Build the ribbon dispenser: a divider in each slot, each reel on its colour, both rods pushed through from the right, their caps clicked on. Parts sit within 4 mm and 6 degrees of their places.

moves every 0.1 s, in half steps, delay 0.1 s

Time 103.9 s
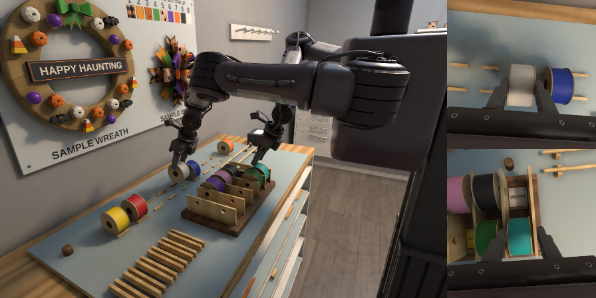C522 R528602465463591521550500586048e574501509 L451607472464591521550500587040e495516390

R472490586 L533408495
R468502598 L555426499
R468502600 L578446503
R469500596e546508519 L593472503
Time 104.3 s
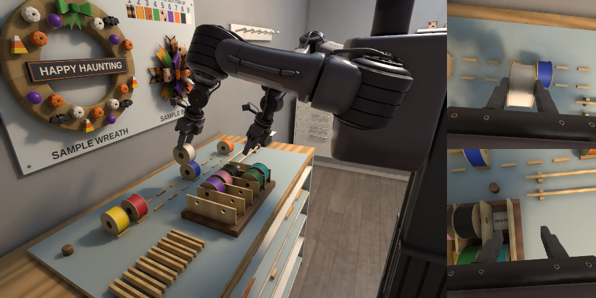C522 R521598486464591521551500586060e590501518 L461586472464591521550500587040e495503386

R470500594 L599488504
R468500593 L602498503
R468500593e521528512 L601500505
R466500592e514526508 L600500506
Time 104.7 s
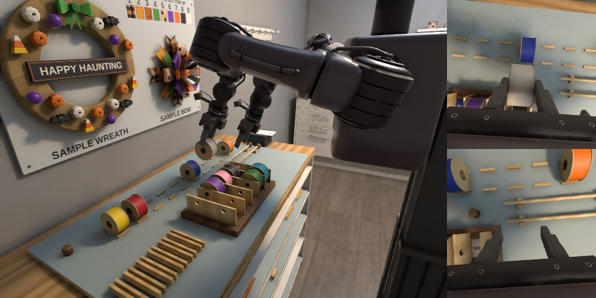C522 R514599507464591521550500586060e600503521 L483584473463591521550500587040e497500388

R468502593 L599498506e526488534
R468500593 L593500503500502500500e533476535
R468498593 L579504501e533480535
R468498593 L551512499
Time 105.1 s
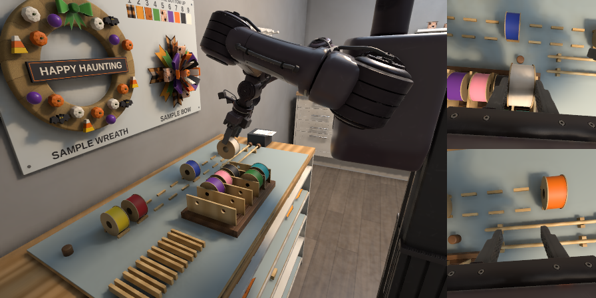C522 R507599529464591521550500586060e601507523 L504584475463591521551500586040e503497394

R469500591e470526497 L521518498
R469512583e467534496 L505514498
R474520572
R484518550 L502498496
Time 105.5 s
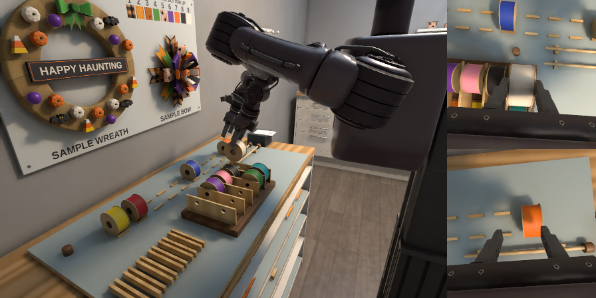C522 R501601547464591521550500586060e596511522 L508587475464591521551500586040e505497398

R494512528
R500504509
hold
hold
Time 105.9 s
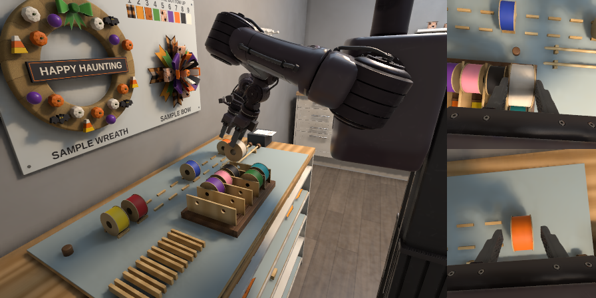C522 R498604555464591521550500586060e592514521 L508587475464591521551500586040e505497398

hold
R499498497
hold
hold
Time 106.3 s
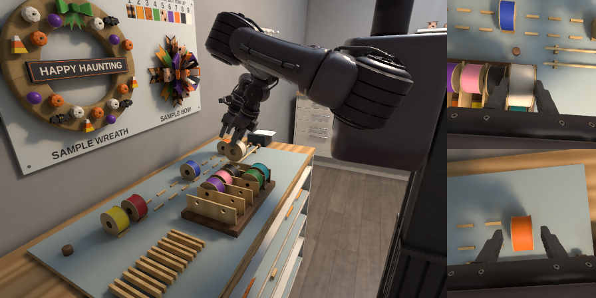C522 R498604555463591521550500586060e592514521 L508587475464591521551500586040e505497398

L500498496
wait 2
R502498496
hold
L501506498
L501516498
R502502496 L501534498502498501500
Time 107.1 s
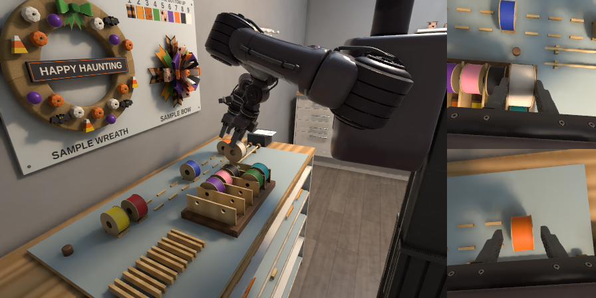C522 R498604555463591521550500586060e592514521 L508588475464591521551500586040e505497398

R502512496 L501556498
R502526496 L499570497
R503538497 L499566497
R503536497 L502552496
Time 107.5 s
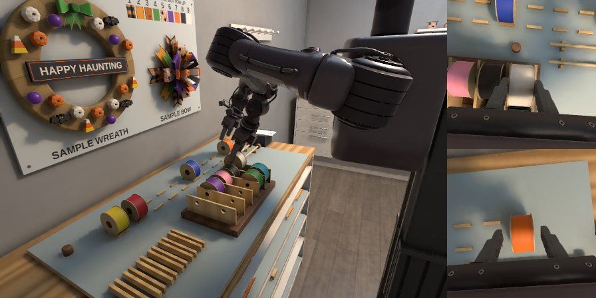C522 R498609555464591521550500586060e591515521 L508601475463591521550500587040e505504401

R502524496 L502532496
R502510496500500500460 L502516496500500500510
R502502496500500500460 L502506496500500500508
R502500496500500500460
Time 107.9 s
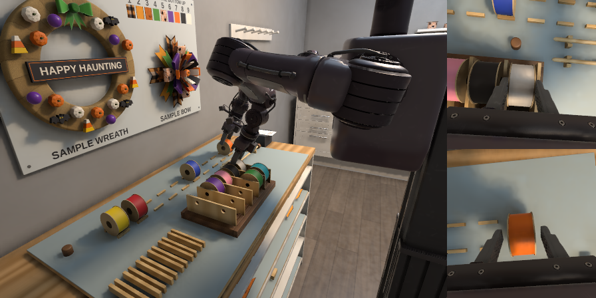C522 R498614555464591521550500586060e590518521 L508608475463591521550500587040e505509402

hold
R501498498
R501496498500500500460
R502496496500500500490
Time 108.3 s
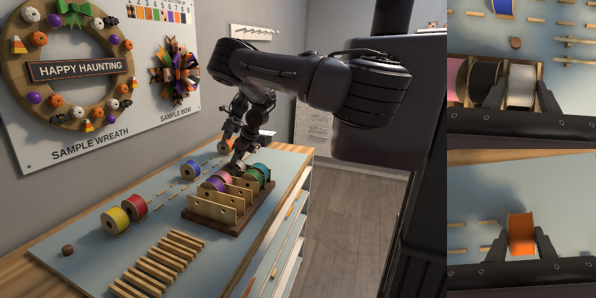C522 R498614555464591521550500586041e590519521 L508608475463591521550500587048e505509402

R502496496502500501490
R501496498502500501490
hold
R502498496
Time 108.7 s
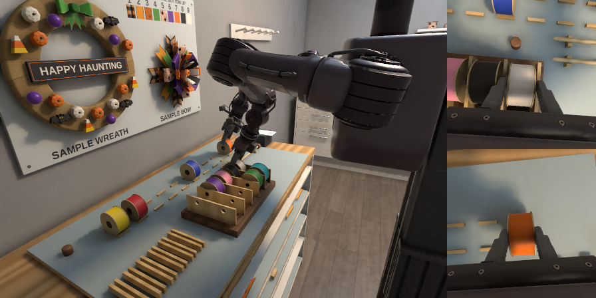C522 R498614555463591521550500586040e590519521 L508608475463591521550500587048e505509402

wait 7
R502496496
hold
hold
R503496497
hold
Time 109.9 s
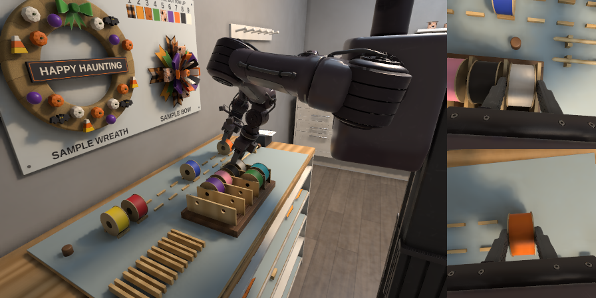C522 R498614555463591521550500586040e590519521 L508608475463591521550500587048e505509402

R502494496 L502496496
R502482495 L500482496
R505462494 L496466494
R508432493 L481452485
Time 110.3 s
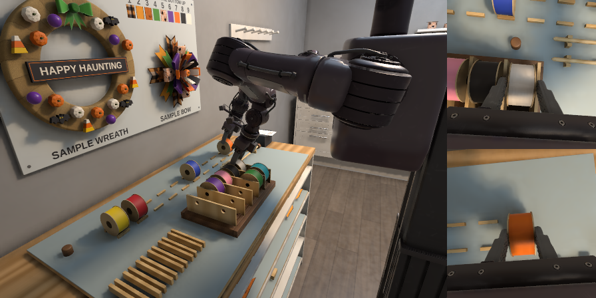C522 R499612555463591521550500586040e591518521 L508607475463591521550500587048e505508402

R509408491 L461450471500500500512e480464462
R511400481 L433468454
R510406463 L416490444
R509428436 L410500441
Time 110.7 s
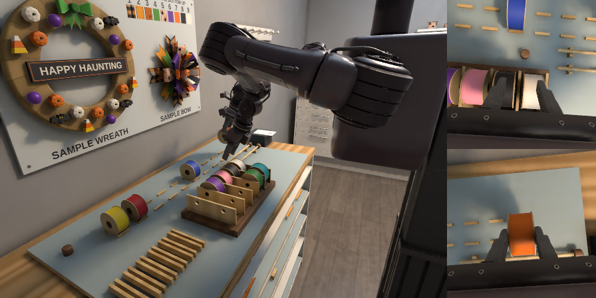C522 R500595553463590521550500586040e596510522 L499598470463591521550500587053e500501393

R509452414e506472496 L410502441
R508474400 L410500441
R509490394 L412500442
R507498393 L411500444e483500442
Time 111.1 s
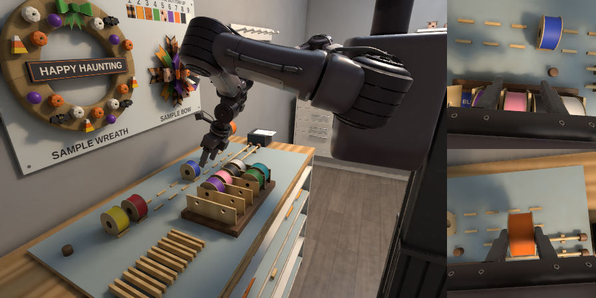C522 R502584536463590522550500586040e600504522 L479598457464591521550500587060e492501378

R507500393 L409500443e487500446
R505498392 L410500441e488504448
R505500392 L412500442e487520448
R505498392 L412500442e488528450
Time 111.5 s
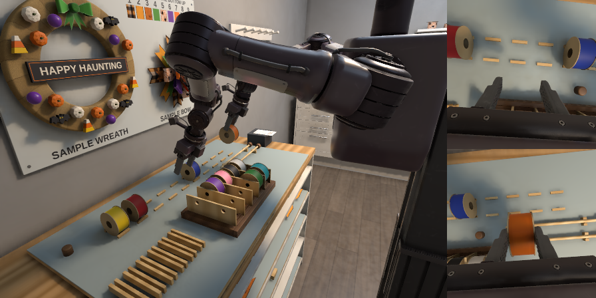C522 R503583513463591521550500586040e597502520 L459599445463591521550500587060e489501365

R508500391 L410502441
R507498393 L411500444e494522464
R508498396 L415502446e494530471
R508498396 L420512448
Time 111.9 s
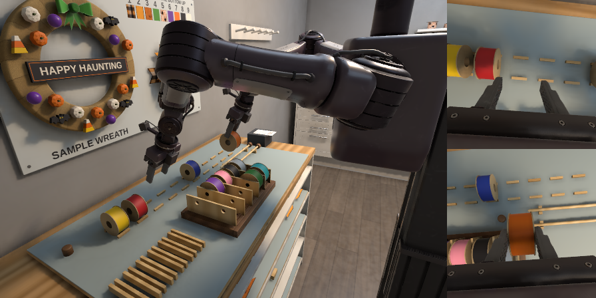C522 R504584490463591521550500586040e587500516 L439599433464591521550500587060e487505354

R506498395e434472448 L431520453
R506498395e432462436 L453520468
R509498394e435462426 L473514481
R511500395e441466422 L490506493
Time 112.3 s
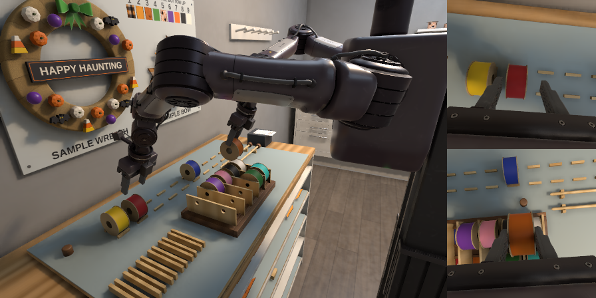C522 R504583466464591522550500586040e573494505 L423603424464591521550500587060e486510350

R510498397e447466414
R507498398e451472409
R509498399e455486416
R508500405e464488415
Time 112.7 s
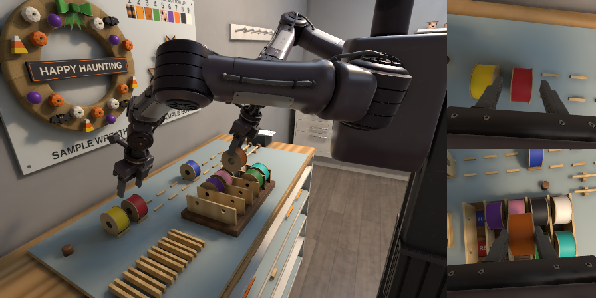C522 R506584443464591522550500586040e560486486 L421604423464591521550500587060e486511351

R507504417e474486418
R504512447e483496446
R504518477
R503512497
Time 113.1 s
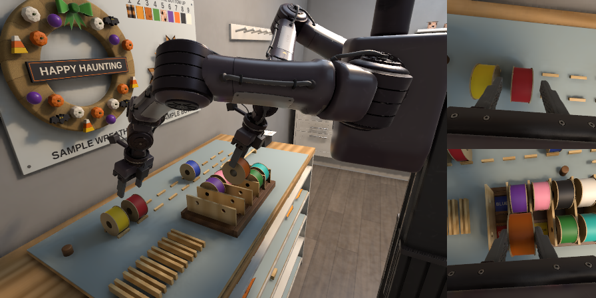C522 R507585425464591522550499586040e554484469 L421604423464591521550500587060e486511351

hold
hold
hold
hold
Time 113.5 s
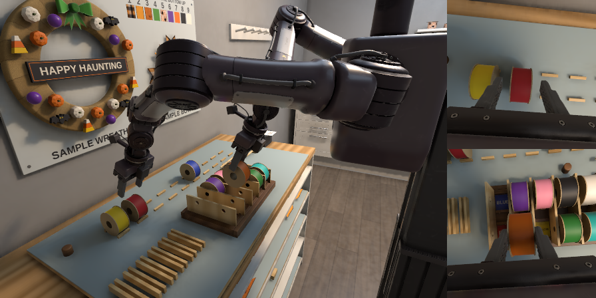C522 R507587425464591521550500586040e553485469 L421604423464591521550500587060e486511351

hold
R504500502 L505496502
R505500504
L505496502
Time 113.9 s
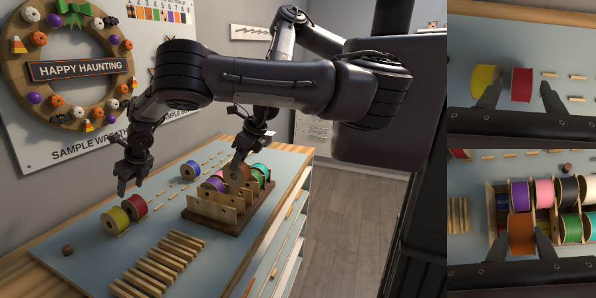C522 R507587425464591521550500586040e553485469 L422604423463591521550500587060e486511351

hold
hold
hold
R502510501
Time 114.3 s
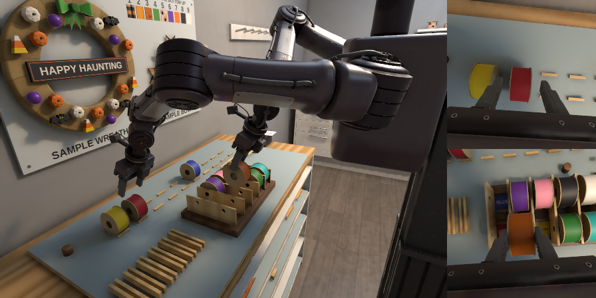C522 R507587425464591521550500586040e553485469 L422604423463591521550500587060e486511351

R504526502 L502500501
R504548502 L504508500
R502566501 L504518500
R503570499 L504534500
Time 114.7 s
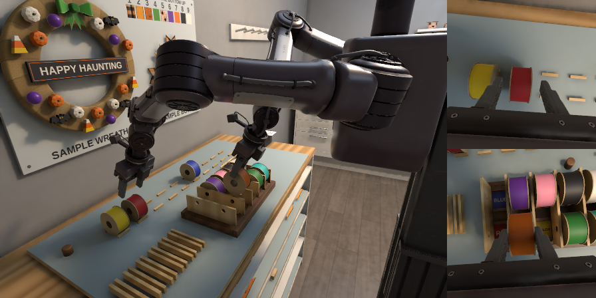C522 R507595425464591521550500586040e551489468 L422605423463591521550500587060e486511351

R503562499e480548495 L503542499
R502542501e485544504 L503532499
R504524502500498500510e491536511 L504518502500500500460
R505510502500500500508e496516505 L506508501500500500460
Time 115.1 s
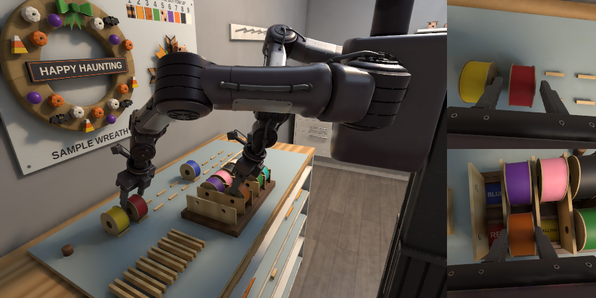C522 R506607425464591521550500586040e547498467 L422613423464591521550500587060e485515352

R504504500e498506499 L505502498500500500460
R503500499500500500500
L503498499500500500460
L502498501500500500490
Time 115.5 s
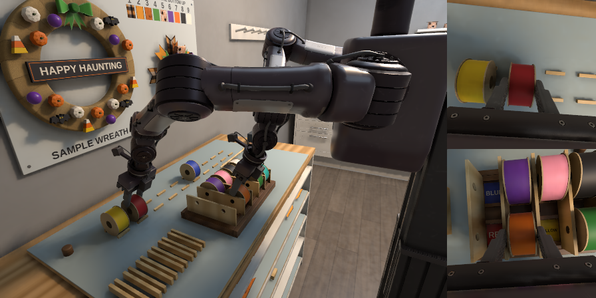C522 R507608425464591521550500587048e546500467 L422614423464591521550500587040e485516353

R504498502 L502496501500500500490
L502496501499500502490
hold
hold
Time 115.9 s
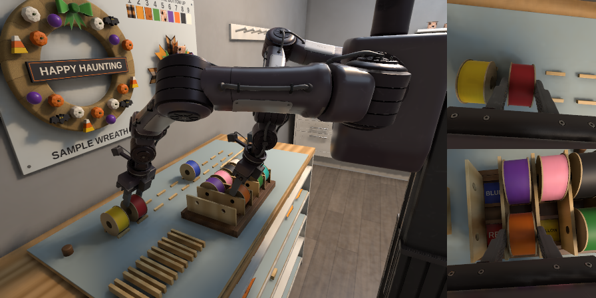C522 R507608425464591521550500587048e546500467 L422614423464591521550500587040e485516353

L504498500
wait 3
R502482501 L504482500
R500464504 L507460499
R488452521 L512432497
